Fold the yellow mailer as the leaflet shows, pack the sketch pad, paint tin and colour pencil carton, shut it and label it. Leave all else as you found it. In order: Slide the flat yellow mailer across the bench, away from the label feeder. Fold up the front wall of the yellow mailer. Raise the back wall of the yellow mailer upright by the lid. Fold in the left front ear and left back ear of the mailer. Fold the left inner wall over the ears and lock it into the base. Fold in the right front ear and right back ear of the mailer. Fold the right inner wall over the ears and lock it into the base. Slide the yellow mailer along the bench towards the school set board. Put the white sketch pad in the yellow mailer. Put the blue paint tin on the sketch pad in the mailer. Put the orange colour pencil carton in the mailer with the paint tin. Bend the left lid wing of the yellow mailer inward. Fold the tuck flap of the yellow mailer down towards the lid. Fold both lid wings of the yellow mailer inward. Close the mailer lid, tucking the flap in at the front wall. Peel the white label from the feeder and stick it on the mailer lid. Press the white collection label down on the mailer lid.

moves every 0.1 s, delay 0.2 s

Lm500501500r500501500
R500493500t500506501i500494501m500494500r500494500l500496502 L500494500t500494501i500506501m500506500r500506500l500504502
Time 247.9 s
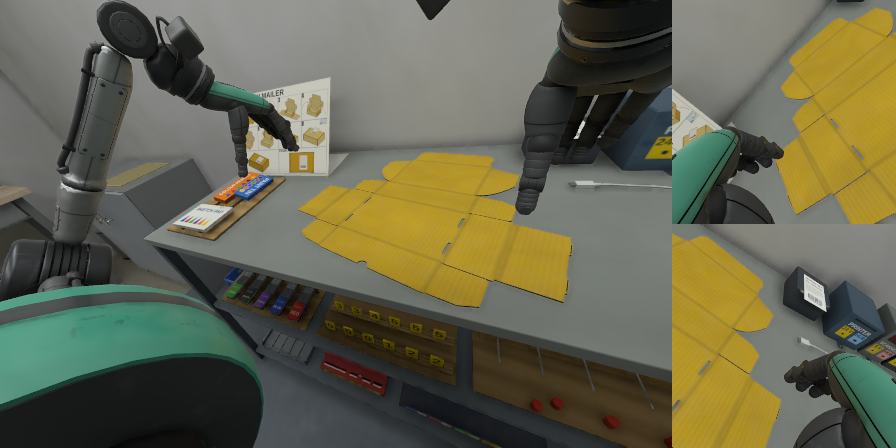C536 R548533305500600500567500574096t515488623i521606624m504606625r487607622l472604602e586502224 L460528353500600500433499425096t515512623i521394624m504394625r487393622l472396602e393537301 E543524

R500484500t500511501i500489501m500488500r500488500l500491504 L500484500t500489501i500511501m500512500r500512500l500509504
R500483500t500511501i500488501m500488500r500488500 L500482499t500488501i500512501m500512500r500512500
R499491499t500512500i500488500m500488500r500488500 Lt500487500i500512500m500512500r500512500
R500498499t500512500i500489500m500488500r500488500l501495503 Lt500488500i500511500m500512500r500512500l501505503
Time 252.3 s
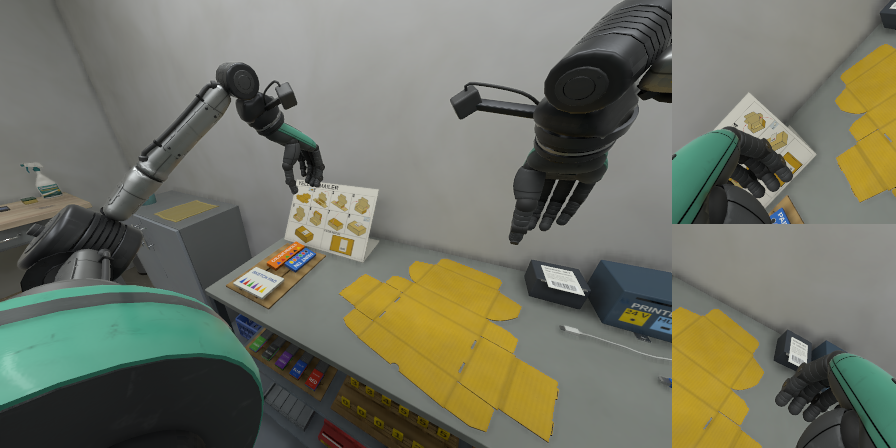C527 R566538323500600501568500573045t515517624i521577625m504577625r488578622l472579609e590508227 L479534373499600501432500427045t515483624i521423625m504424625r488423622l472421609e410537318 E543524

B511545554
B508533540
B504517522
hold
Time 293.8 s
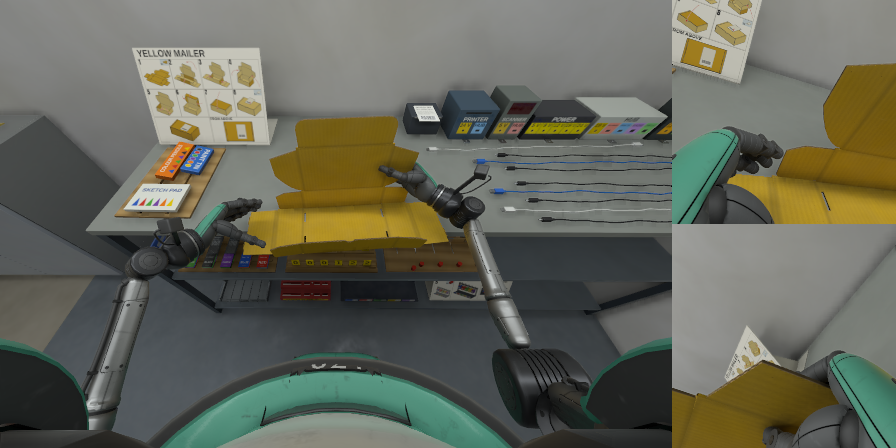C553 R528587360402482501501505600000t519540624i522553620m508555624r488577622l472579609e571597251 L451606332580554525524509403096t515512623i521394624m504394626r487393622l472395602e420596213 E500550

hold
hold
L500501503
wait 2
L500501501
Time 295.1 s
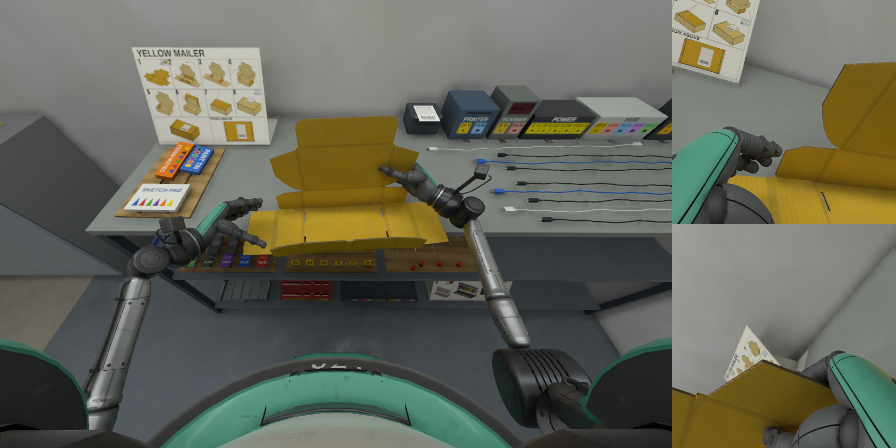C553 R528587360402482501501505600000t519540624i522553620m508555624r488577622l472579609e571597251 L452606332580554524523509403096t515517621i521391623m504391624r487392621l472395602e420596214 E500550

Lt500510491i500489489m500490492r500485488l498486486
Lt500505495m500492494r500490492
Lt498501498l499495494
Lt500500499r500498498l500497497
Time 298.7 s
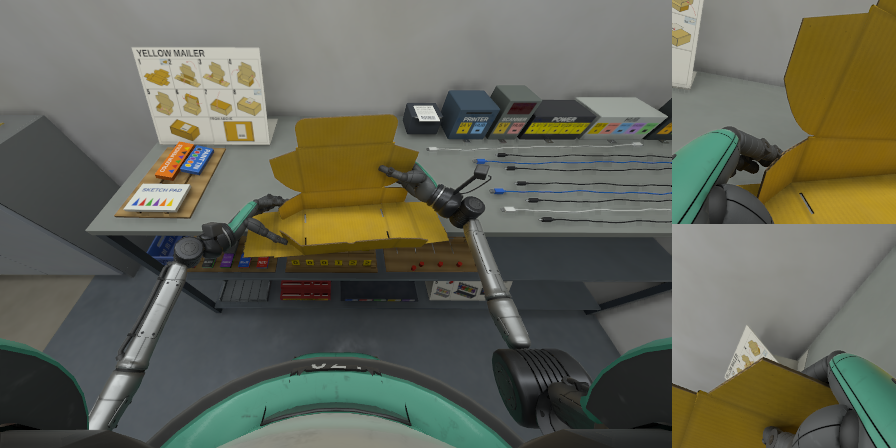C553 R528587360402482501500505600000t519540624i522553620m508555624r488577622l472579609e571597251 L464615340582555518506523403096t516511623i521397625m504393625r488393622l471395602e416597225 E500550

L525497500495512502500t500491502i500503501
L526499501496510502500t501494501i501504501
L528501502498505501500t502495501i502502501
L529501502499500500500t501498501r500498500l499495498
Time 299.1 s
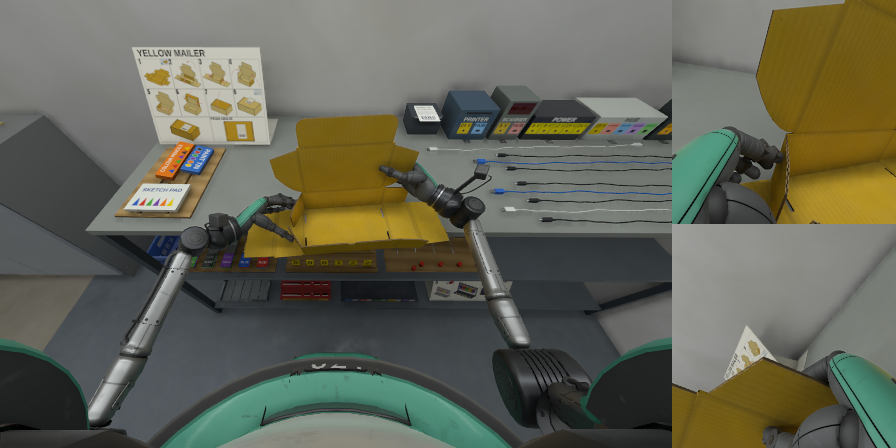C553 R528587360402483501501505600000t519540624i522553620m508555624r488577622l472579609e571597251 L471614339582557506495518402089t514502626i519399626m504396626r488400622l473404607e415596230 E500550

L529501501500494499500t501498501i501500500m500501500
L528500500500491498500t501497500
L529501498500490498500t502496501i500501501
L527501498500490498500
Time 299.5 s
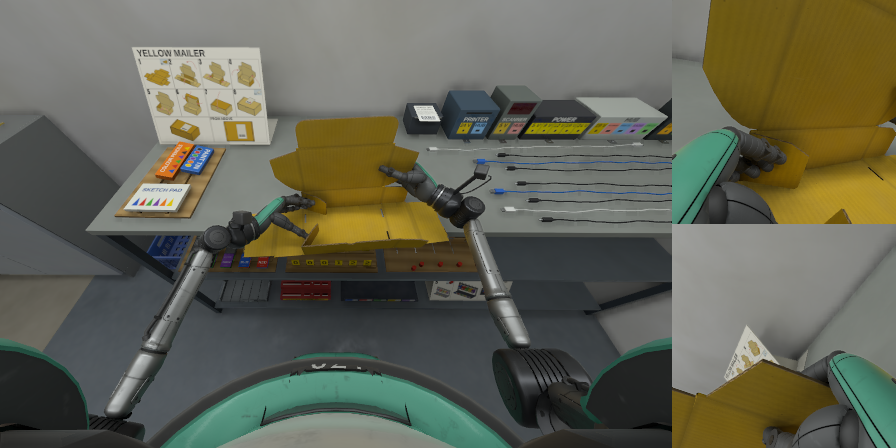C553 R528587360402483501501505600000t519540624i522553620m508555624r488577622l472579609e571597251 L481614339582557507497517401084t513499626i521401626m503399626r488399622l472400605e418598232 E500550

L519500498500493498500t501501499e519503489
L508500500500497499500t501501500
Lt501500500i499500500m500501500
Lt500501500i500499500m500500499
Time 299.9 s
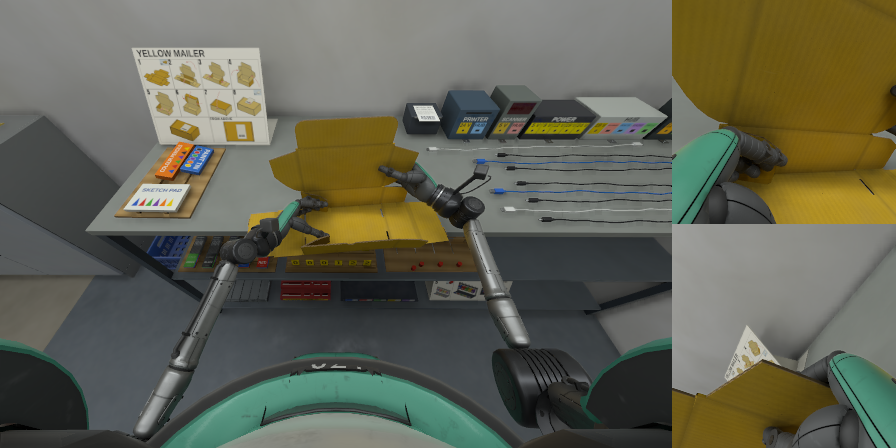C553 R528587360402483501500505600000t519540624i522553620m508555624r488577622l472579609e571597251 L490614338582555516508517402079t515495627i521403627m504398626r488399622l472400605e428600227 E500550

L499501501500500500500
Lt499502500m500499500
Lt499504499i500498499m500498500
Lt500504499
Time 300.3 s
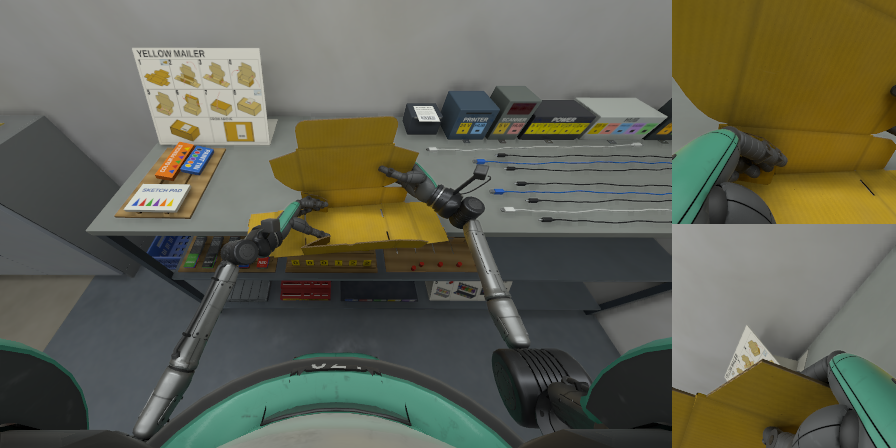C553 R528587360402483501500505600000t519540624i522553620m508555624r488577622l472579609e571597251 L490614338582555516508517402079t516495627i521403627m504399625r488399622l472400605e428600227 E500550

Lt500502499
Lt500502500
L490500502t500503500i500495499
L478500502t500505499i500494499m500498500
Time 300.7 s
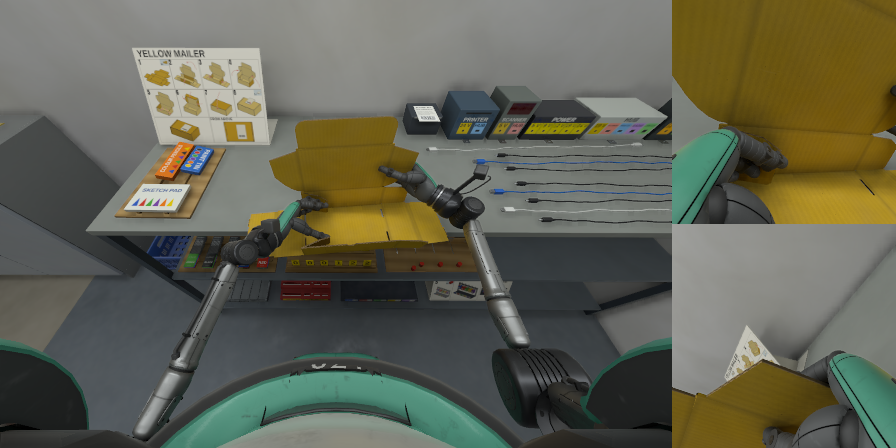C553 R528587360402483501500505600000t519540624i522553620m508555624r488577622l472579609e571597251 L490614338582555517508517402080t515497626i521406627m504399626r488399622l472400605e428600227 E500550

L470500501t500502499i500496499m500499500
L469500500499500500500t500498500i500499500
L469499500497500500500t500498500
L470498499494500499500t500501500
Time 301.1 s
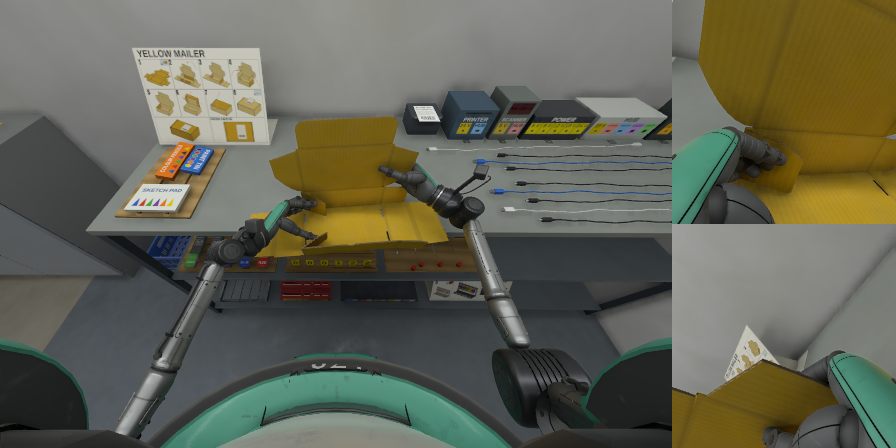C553 R528587360402483501500505600000t519540624i522553620m508555624r488577622l472579609e571597251 L482614339582555517508517402085t516500626i521402627m504398626r488399622l472400605e423599226 E500550

L470498499493500499500t500503500i500498500
L470497499493500499500t499509498i500497499m500501499
L478498500
L490499501498500500500
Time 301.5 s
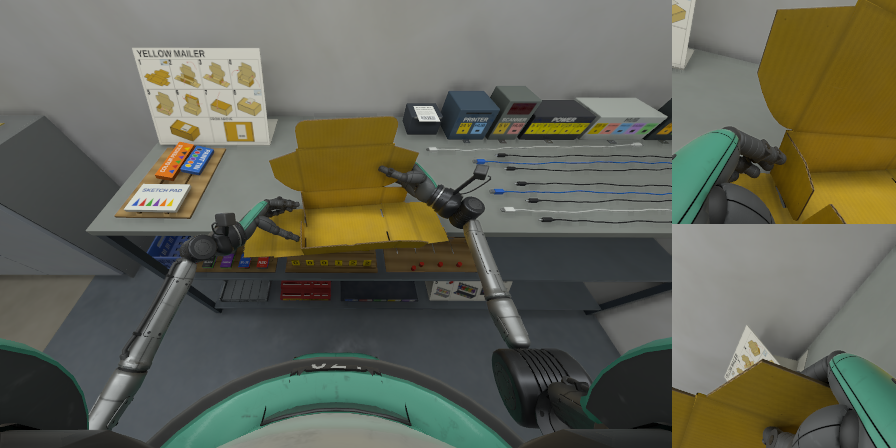C553 R528587360402483501500505600000t519540624i522553620m508555624r488577622l472579609e571597251 L469613338582556513509510401086t515501626i521401626m504398626r488399622l472400605e415596226 E500550

hold
hold
hold
R496510500496500499500 L486502488500499497500t500495500i500499499m500506500r500504500l500504502
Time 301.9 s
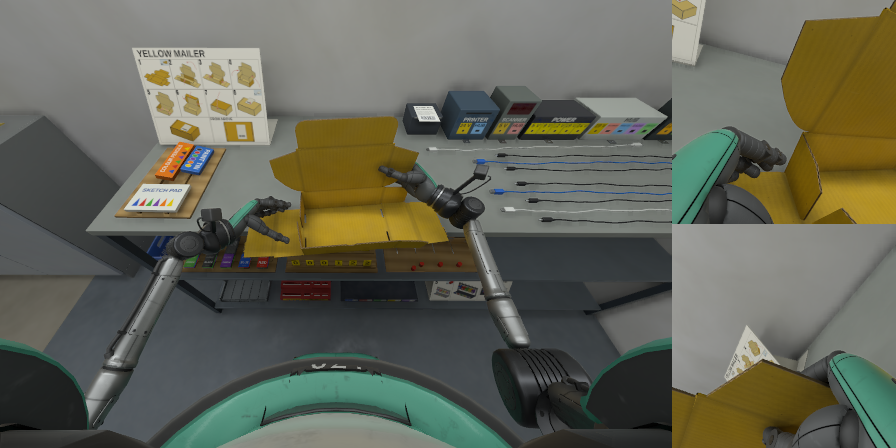C553 R528587360402483501500505600000t519540624i522553620m508555624r488577622l472579609e571597251 L465613338582556511509507401092t515507624i521401626m504399625r488399622l472400605e412595226 E500550

R496511500494500499500 L473503476501497494500t500489500i500504499m500511500r500510500l500508504
R497511499494500499500 L464504468502496492500t500489500i500506499m500511501r500511500l500509504e496489458
L465504468502496492500t500495500i501505499m500506501r500505500l500504502e503490460
L465504469501496492500t500498500i501497499m500501500r500503500l500502501e508491463
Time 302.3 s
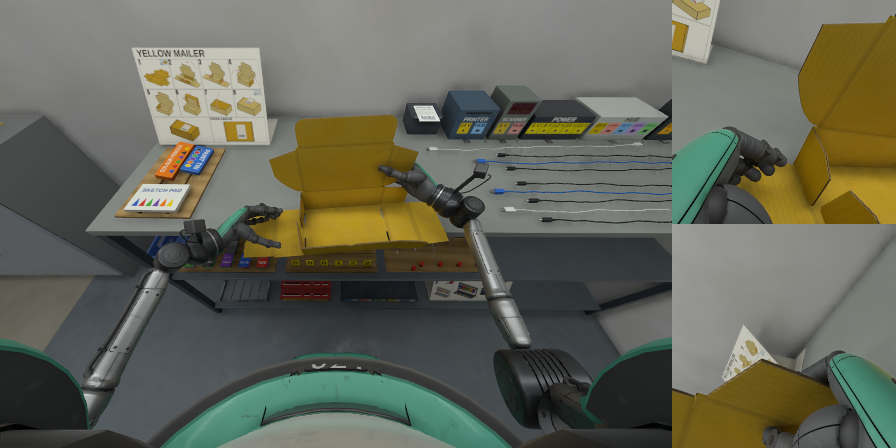C553 R528587360402482502501508600000t519540624i522553620m508555624r488577622l472579609e571597251 L459613331585552514512507401078t515499624i520405627m504407625r488406622l472406607e410593220 E500550

L466504470501496492500t500492500i500499500m500503500r500502500
L465504470502497492500t500498500i500501500m500501500
L466505470502497492500i500504500
L473515477501497494500t500503500
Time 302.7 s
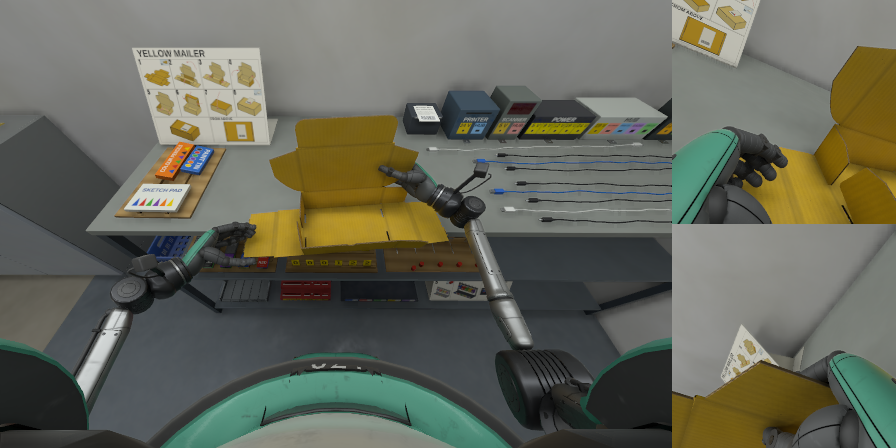C553 R528587360402482502501509600000t519540624i522553620m508555624r488577622l472579609e572597251 L445614319589542520519508402068t515492624i521406626m504412625r488411622l472409609e412589204 E500550

L482527486500498496500i500503500
L490538495
L498540500i500502500
L515530503
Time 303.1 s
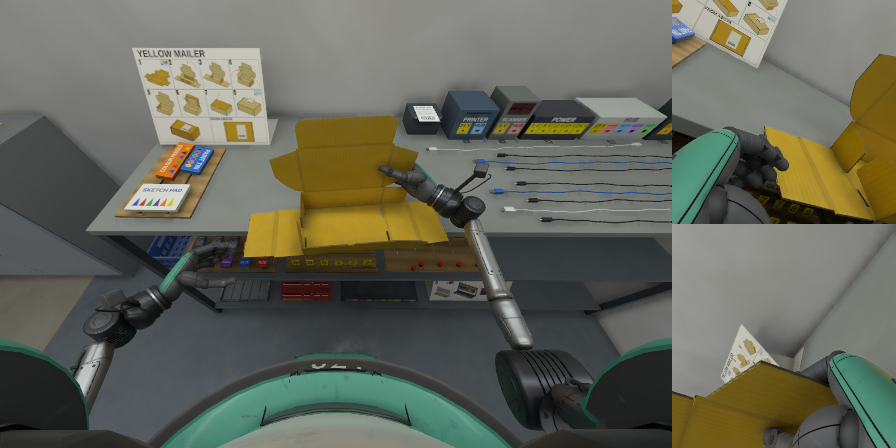C553 R528587360402482502501509600000t519540624i522553620m508555624r488577622l472579609e572597251 L435621310591535524523508403068t515494624i521410626m504412626r488411622l472409609e418588197 E500550

L528516504
L524505503500500500500
hold
L501501501
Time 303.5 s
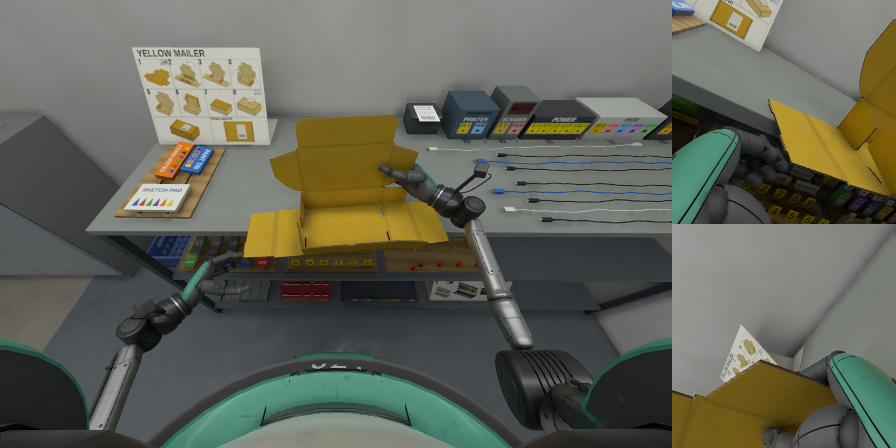C553 R528587360402482502501509600000t519540624i522553620m508555624r488577622l472579609e572597251 L442631310591534524522508403068t515495624i521412626m504412626r488411622l472409609e424591200 E500550

hold
hold
hold
L502489502501501503500
L503477502503503506500
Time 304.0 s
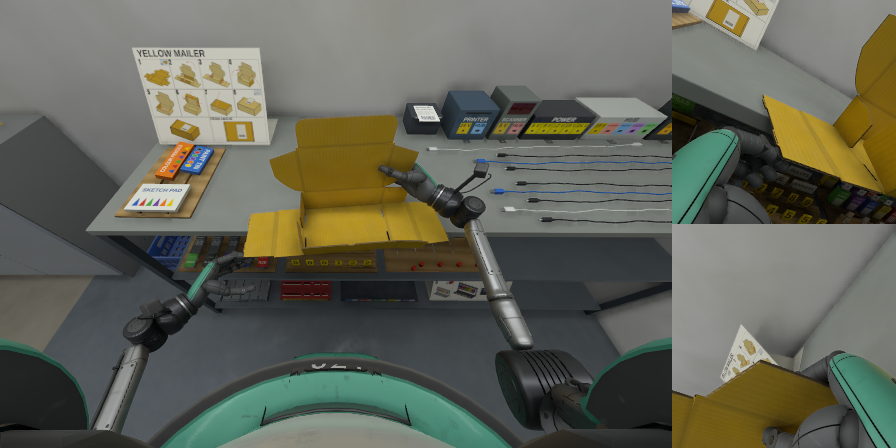C553 R528587360402482502501509600000t519540624i522553620m508555624r488577622l472579609e572597251 L443631310591534524523508403068t515495624i521412626m504412626r488411622l472409609e425592200 E500550

L503470502506505509500
L502471503507506511500
L503472504510508512500
L505474505512509512500
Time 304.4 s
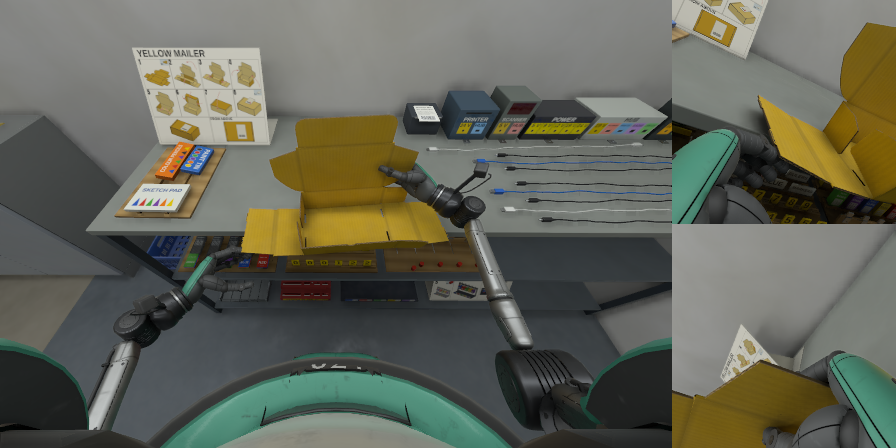C553 R528587360402482502501509600000t519540624i522553620m508555624r488577622l472579609e572597251 L444624311589540522518514403068t515495624i521412626m504412626r488411622l472409609e422590198 E500550

L508475505514510512500
L510476505513510511500i500500499
L513477505512509507500
L517479505511508503500e496503508
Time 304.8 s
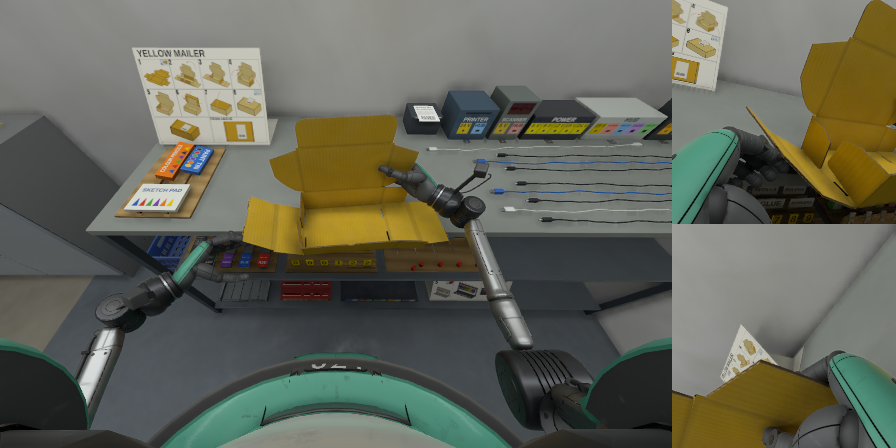C553 R528587360402482502501509600000t519540624i522553620m508555624r488577622l472579609e572597251 L446614312584551519503531405068t515495624i521412626m504412626r488411622l472409609e418589199 E500550

L520482505510506501500i501499500
L522484506509505500500i501499500
L525486506509504498500
L526489506509503497500i501498501
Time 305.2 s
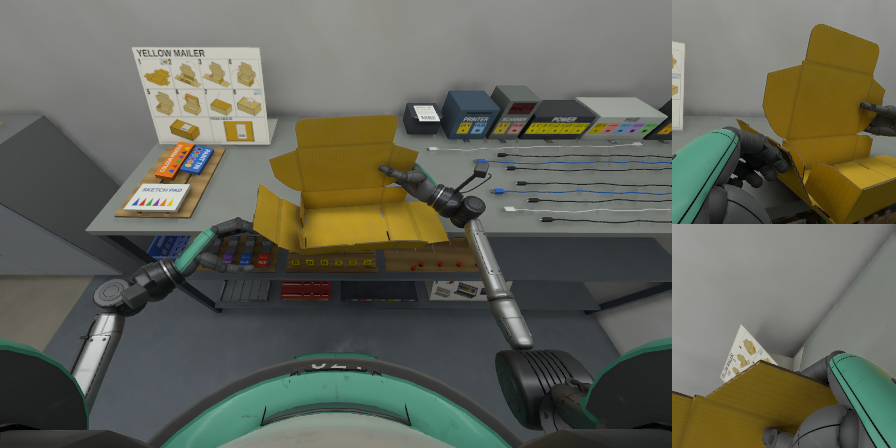C553 R528587360402482502501509600000t519540624i522553620m508555624r488577622l472579609e572597251 L452605313582554519490545411067t515495624i520412625m504412626r488411622l472409609e417590202 E500550

L528492505509503497500
L529495505509503497500
R496510499 L532499506508503498500i501493500
L534501507506503500500i502490500e505505509
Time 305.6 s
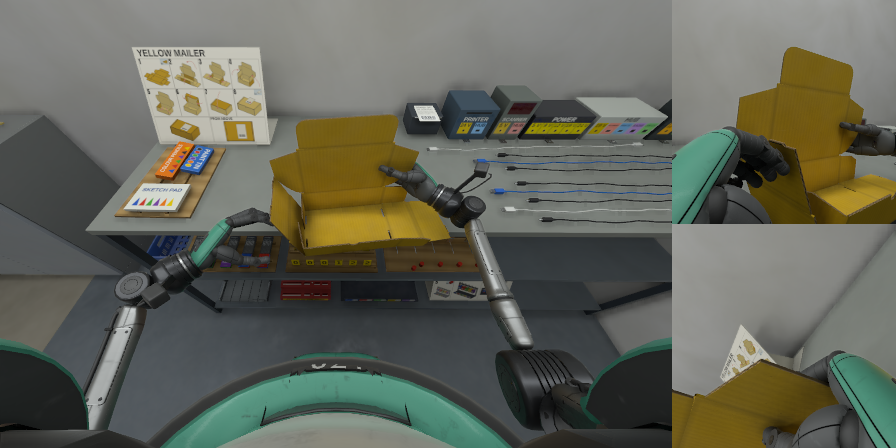C553 R528587360402482503501509600000t519540624i522553620m508555624r488577622l472579609e572596251 L462600315584549521488557418065t515495624i520416625m504412626r488411622l472409609e422593204 E500550

L534502506505503502500i502486500e495502510
L532503505504503504500i502484500e494502510
L525504505505502510500i502485499e494502510
L518505505507501516500i501485499
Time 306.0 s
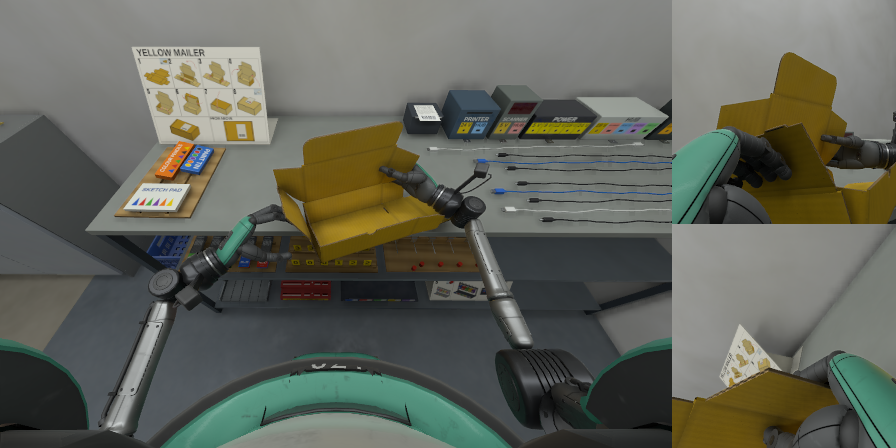C553 R528588360402482502500510600000t519541624i522554621m508557625r488577622l472579609e572596251 L474600317586546523486564425064t515495624i521418626m504412626r488411622l472409609e425595206 E500550

L515507506508501521500i501484498
L516509507507501522500i500483498
L514512508507502523500i499481498
Rm497491497 L512514509507503523500i499477498
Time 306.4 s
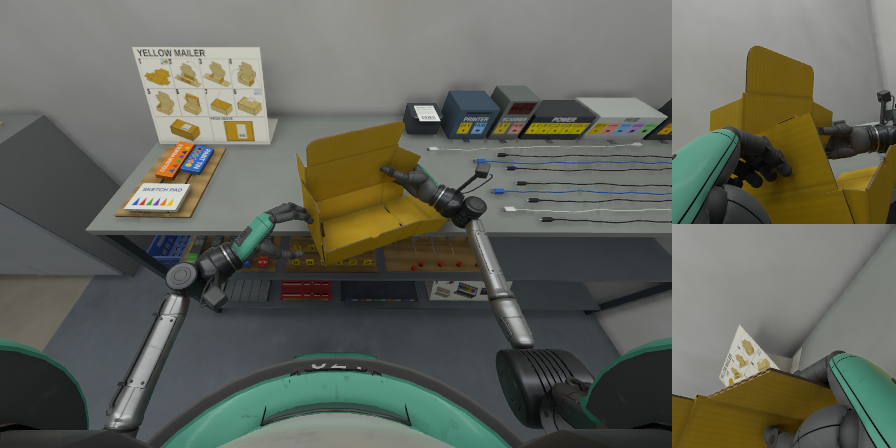C553 R529588361402482503501510600000t519541623i522555621m508558625r488577622l472579609e573596251 L480601318577558527473568432065t515495624i522418625m504412626r488411622l472409609e422595209 E500550

Rm497491496 L511517509509503522500i499475498
L510519509510502521500i499473498m500496500
Rm498489495 L508518508507503520500i499471497m499494501
Rm498489496 L508516507501504519500i499470497
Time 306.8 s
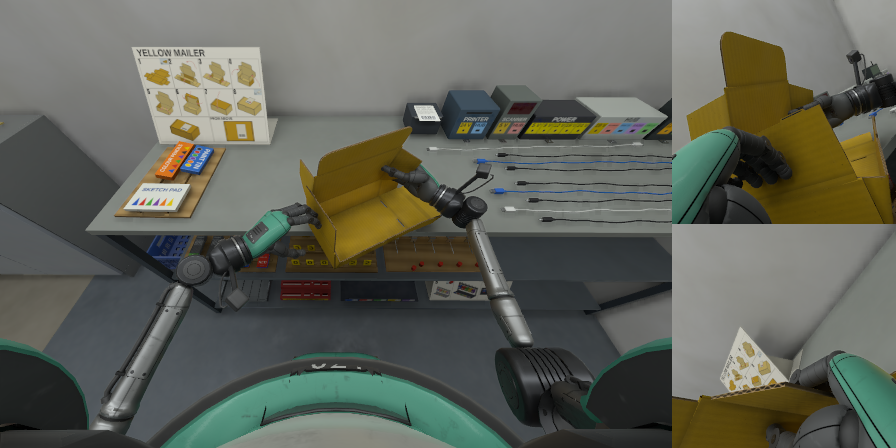C553 R530588361402482503501509600000t517544622i523557622m507561627r488577622l473586608e572596252 L483604320559573534451566442061t515495624i522421625m504416625r488411622l472409609e417594213 E500550

Rm498489496 L507509507494505519500i500470496m500493501
L506503507488506520500i501470495e504508537
L505500508485507521500m501492501
L505500509485508520500i501472494m501490501
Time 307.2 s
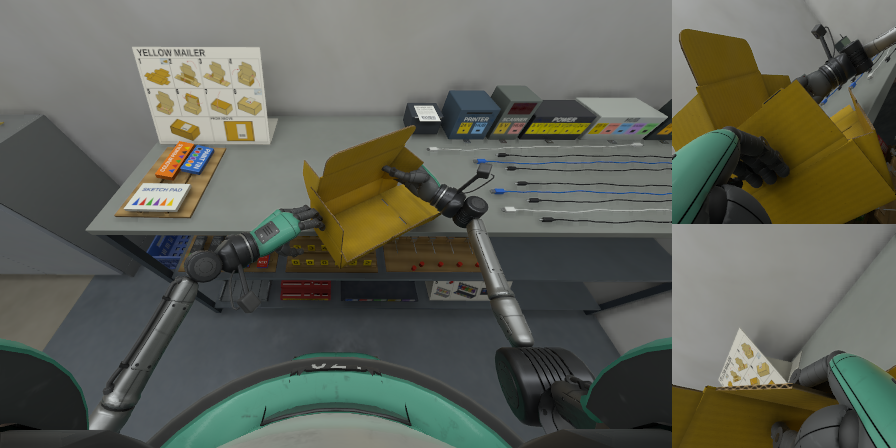C553 R531588362402483504502508600000t515547621i523558622m506563627r488577622l474589607e573596251 L483607321543583536434556450064t515495624i520416626m503415625r488411622l472409609e414594218 E500550

L504501511488512516500i501473494m501487501
L503504512490518511500i501473494m501485501
L503505514493521505500m500483500
L504506514495522501500i500477494m500482500r499495500e503495540
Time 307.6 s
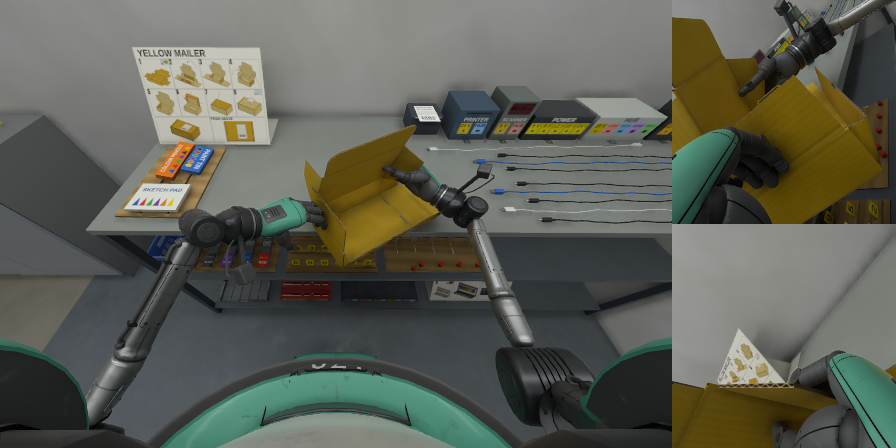C553 R531588362401483504503508600000t514547621i523559622m505563628r488578622l474590607e573596252 L482605322526595519418532453065t515495624i521411625m504419625r488413622l472409609e412595234 E500550

L505507514496522498500i500480494m499482499r499493500
L507507514496521496500i499483495m498482499r498491500
L507505511496513497500i499487496m498483499r498490499l498495498
R500501501500500500500 L501499499500494502500t500501500i499491497m497483499r497487499l497493498
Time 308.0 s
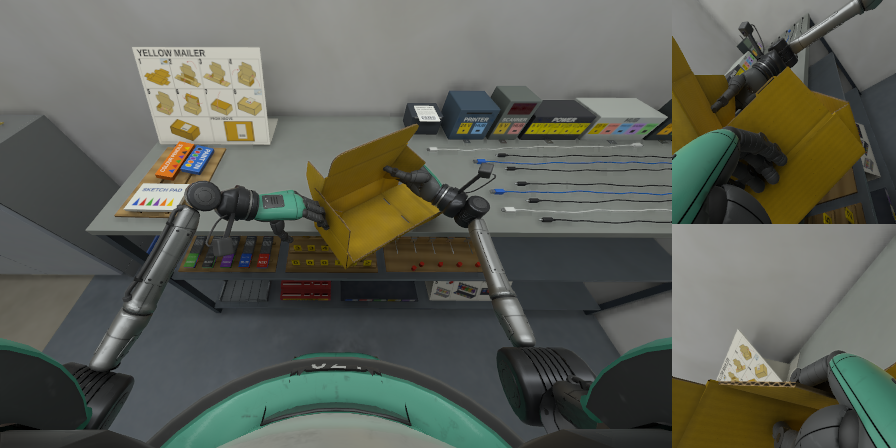C553 R532588362401484504503508600000t513547621i523559622m505563628r488578622l474591607e573596252 L481606325530595508407530478071t515495624i522402625m506415626r489417622l474413610e411593248 E500550

L502498496i499494498m497483498r496485499l495490497
Li498498499m496486498r497487499l497493498
Rl499494501 Li499504501m496491498r498493499l500499500
Rm499491496 L502500503i499507502m497492499l501501501
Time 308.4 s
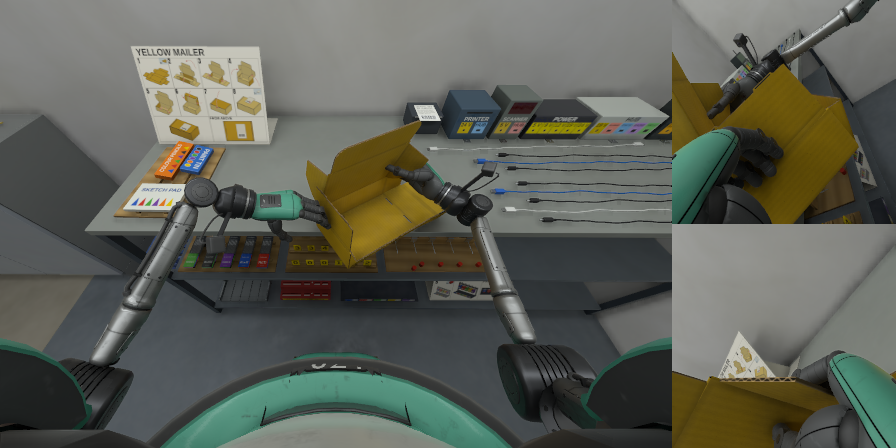C554 R533588362401485504503505600000t513546621i523558622m505561627r488578622l473586608e573596252 L480606324531595508407532481080t515495624i522395622m505406626r487409621l472408608e410593247 E500550

Li500512503m497493499r499494499
Li501512502m497494499r499495499
L495500501499498498500m497495499r500495500
L482502498498494492500m497496500
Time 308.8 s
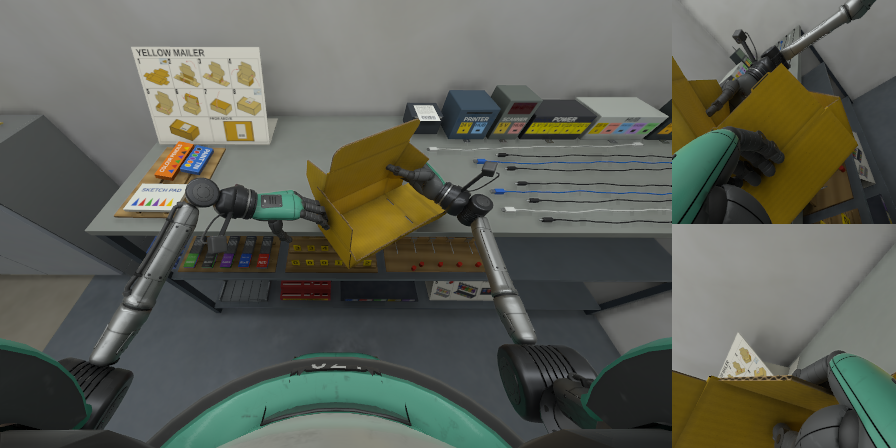C554 R533588363401485504504506600000t512546621i523558622m504561627r488578622l473586608e573596252 L480606324531595507407531481077t515496624i520402624m504406625r486408621l473409609e410593247 E500550

L471504496497491488500r500496500e497503468
L465506494497489487500m499499500r501502500e499503464
R498503498498501501500 L467506495496489487500m500502500r501505500
R500502498499503501500 L473507497493488486500m501503500r501505500
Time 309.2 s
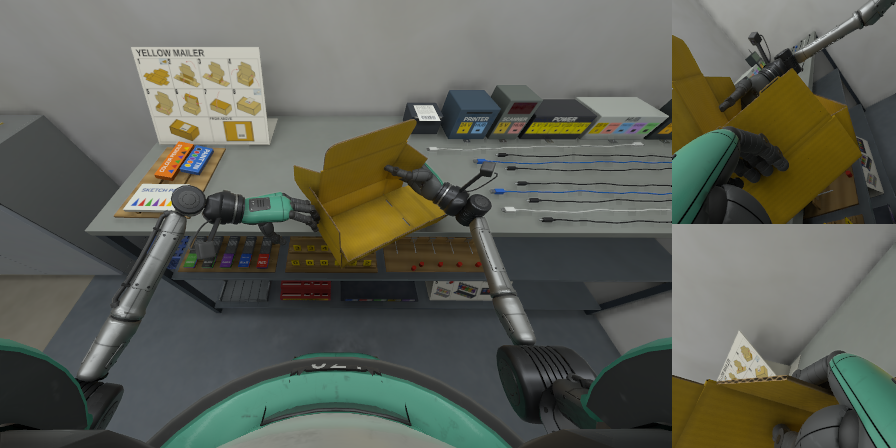C553 R532588362401484504503506600000t512546622i522557622m503560627r488578622l473584608e573596251 L474607324539592507412540474074t515496624i521410625m502403625r486404621l473410609e409593241 E500550

R500502497500505501500m500492496 L477506500490487485500m501504500
R500501497500506500500 L480507501488487485500m502505500r500502500
R501501496500506500500l499498500 L480506501488487485500
R501501496500506501500m500492497 L481506501488487485500
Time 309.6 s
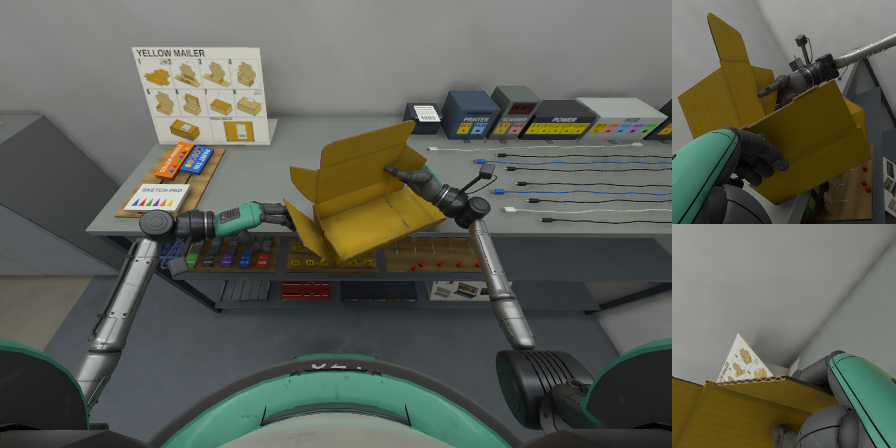C553 R532588362402484507506506600000t512545622i522557622m503560627r488578622l473583608e572597250 L463609322555583508427553456072t515496624i521410625m502407625r487409621l473410609e410594230 E500550

R501500496500506501500 L482505501489487484500
R500500497500505501500 L483505501489487485500
R500500497500505501500 L483504502488487485500
R500499497501506501500 L484504502488487485500
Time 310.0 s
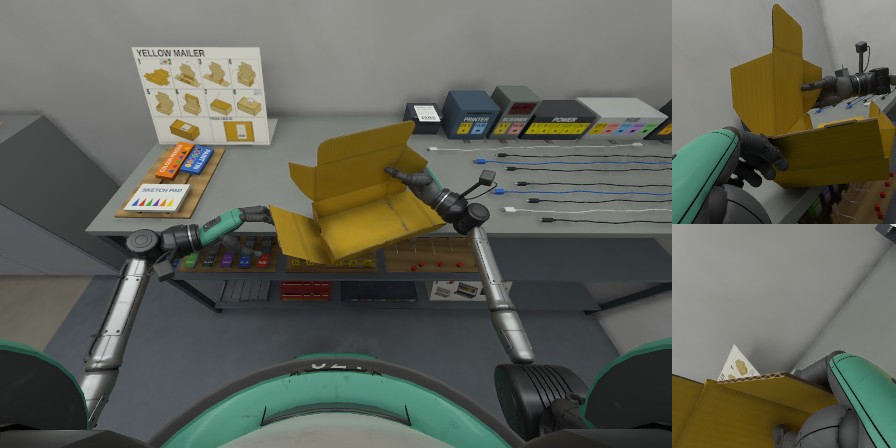C553 R532588360402484514514505599000t512545622i522557622m502560627r488578622l472582608e571598245 L456611323571570507449557435071t515496624i521410625m504410625r487410621l473410609e414596224 E500550

R500499497501506501500m500492497 L487503501491489488500
R500499497501505500500 L493501500495494494500
R501499498500504500500
L500500501500500500500
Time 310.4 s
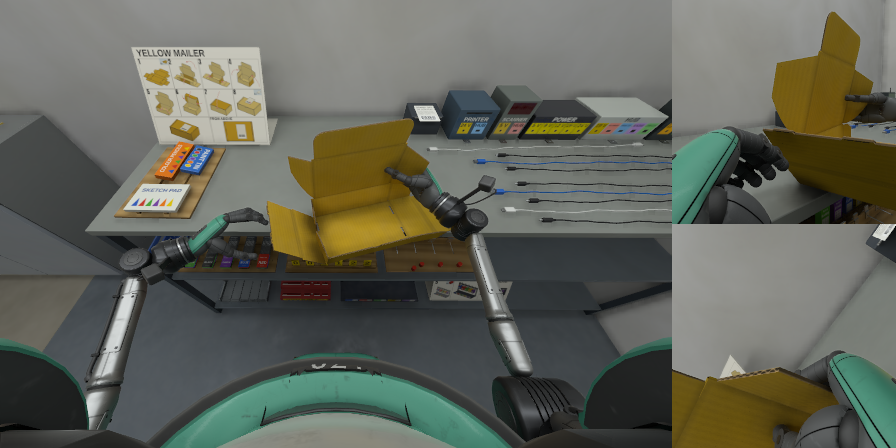C553 R532587360404483521521504598000t512545622i522557622m501559627r487578622l472581608e569599241 L450612323582556510473554420071t515496624i521410625m504410625r487410621l473410609e418597220 E500550

R500500500
L501500500
hold
hold
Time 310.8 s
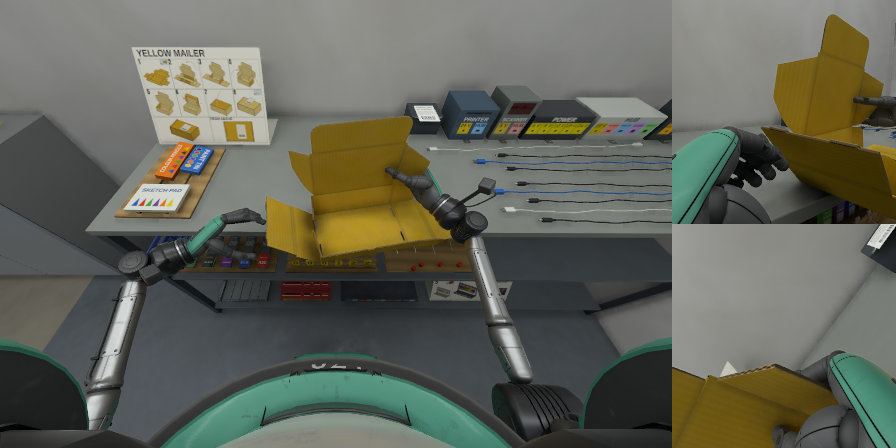C553 R532587359404483524524504597000t512545622i522557622m500559627r487578622l472581608e568600240 L450612324583555511475553419071t515496624i521410625m504410625r487410621l473410609e419597219 E500550

hold
hold
hold
L500499499
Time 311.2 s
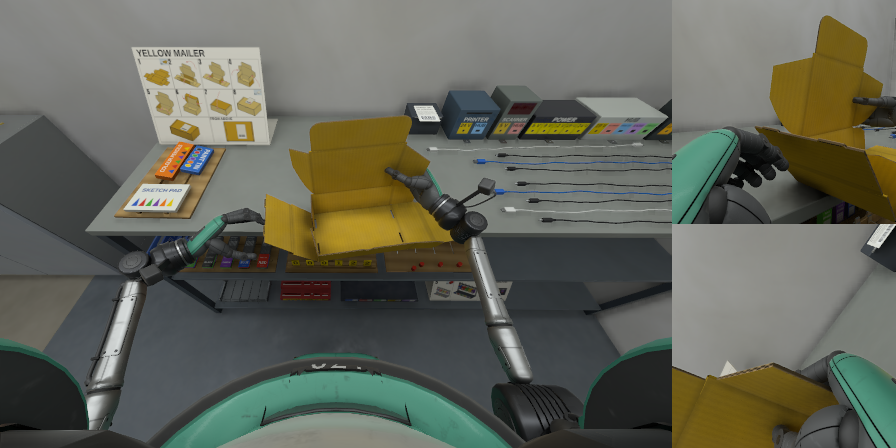C553 R532587359404483524524504597000t512545622i522557622m500558627r487578622l472581608e568600240 L450612324583555511475553419071t515496624i521410625m504410625r487410621l473410609e419597219 E500550

hold
hold
hold
hold
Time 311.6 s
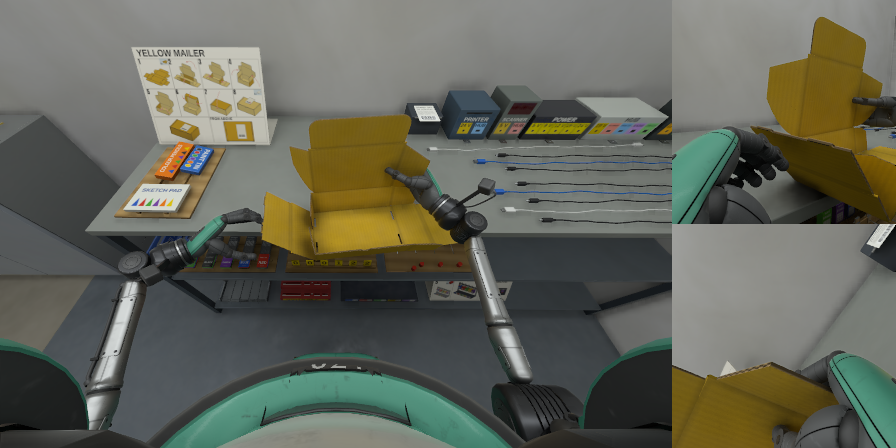C553 R532587359404483524524504597000t512545622i522557622m500558627r487578622l472581608e568600239 L450612323583555511475553419071t515496624i521410625m504410625r487410621l473410609e419597219 E500550

R500500500500504500500e501501495
R499499501500507500500e502501492
R499499500500509500500e502501490
R499499501500509500500
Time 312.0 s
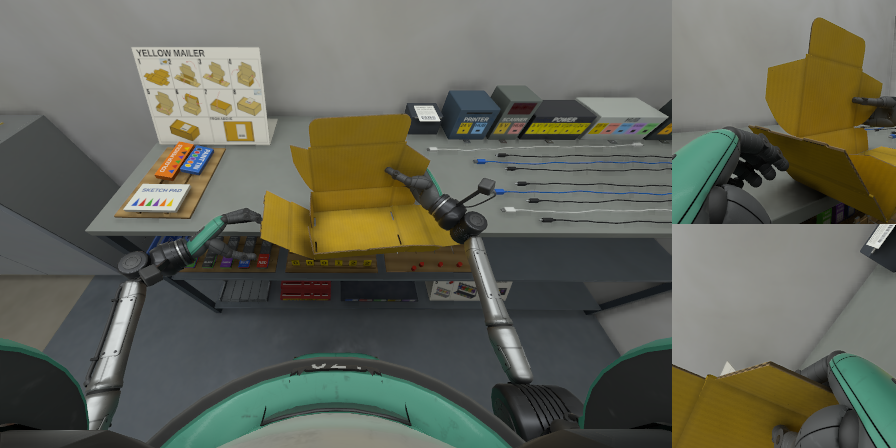C553 R532587359405483526526504597000t512545622i522557622m500558627r487578622l472581608e568600239 L450612323583555511475553419071t515496624i521410625m504410625r487410621l473410609e419597219 E500550

R499500501500509500500e500501491
R499500501499509500500
R500500500498505500500e499500495
R500502500497501500500
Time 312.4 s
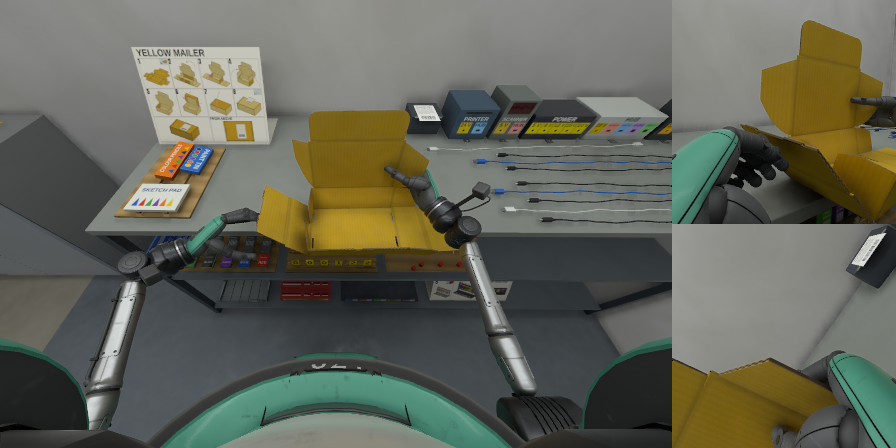C553 R532587360409484537537504593000t513545622i522557622m501557626r487578622l472581608e569600235 L450612323583555511475553419071t515496624i521410625m504410625r487410621l473410609e418597219 E500550

R500504500497498501500
R500505500497497501500
R500504499495495501500
R499505499494494501500
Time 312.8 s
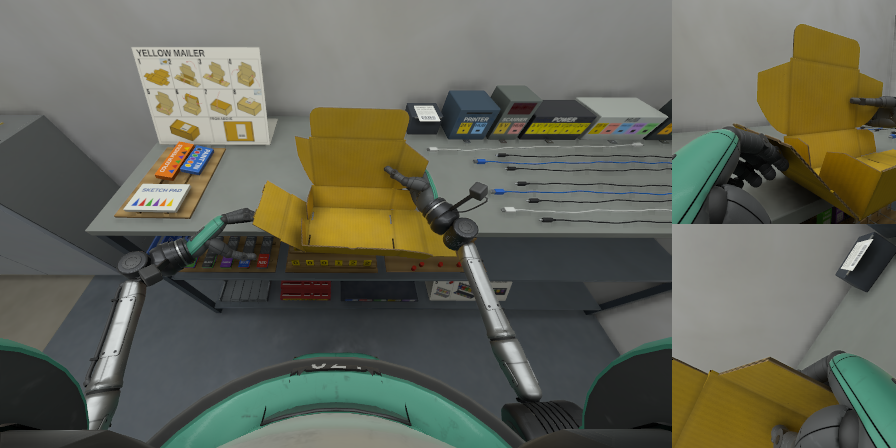C553 R532588360410486541540508591000t513545622i522557622m501557626r487578622l472581608e570600235 L450612323583555511475553419071t515496624i521410625m504410625r487410621l473410609e419597219 E500550

R498505498493492501500
R498506498493491501500
R497506498492491501500
R497507499493492501500
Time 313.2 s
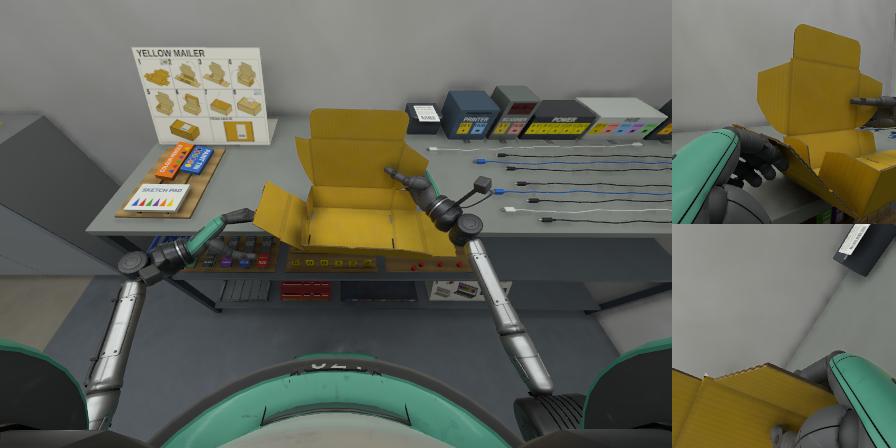C553 R532588360407486535533514593000t514544622i522556622m500558627r487578622l472581608e575598237 L450612323583555511475553419071t515496624i521410625m504410625r487410621l473410609e418597219 E500550

R497507499495494501500
Rm501492497
R497507498
hold
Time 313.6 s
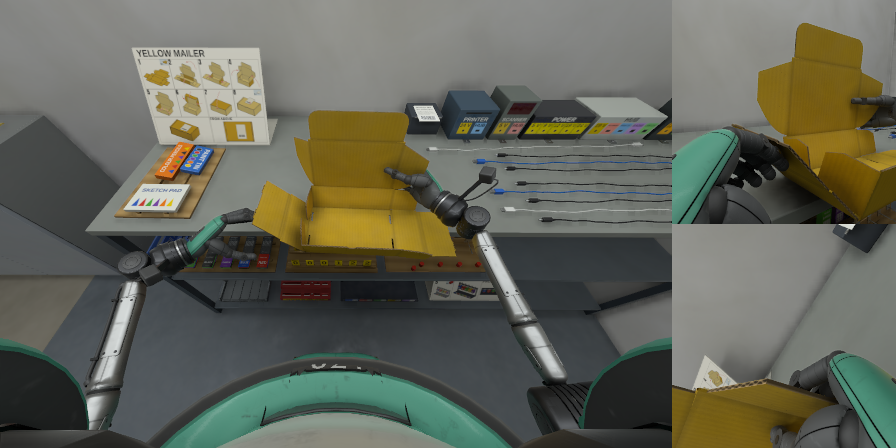C553 R532588360404487526523522595000t514544622i522555621m500559627r487578622l472581608e580596240 L450612323583555511475553419071t515496624i521410625m504410625r487410621l473410609e418597219 E500550

hold
Ri498487493r500492500l501493501
hold
Rr500491500
Rr501491500l500498500
